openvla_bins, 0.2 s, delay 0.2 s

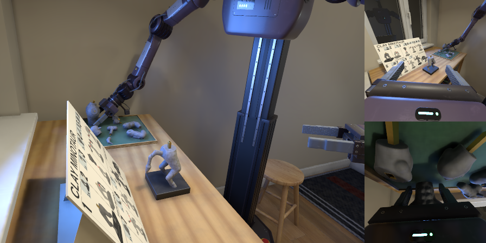R -424 -1 1166, -68 71 -19, 57 34 -75, 70. L 282 31 533, -93 -9 35, 36 -19 91, 110. Base. Camera 474, 8 -93 -36

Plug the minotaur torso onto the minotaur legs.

128 128 128 128 128 128 70 128 128 128 128 128 128 255 128 128 128
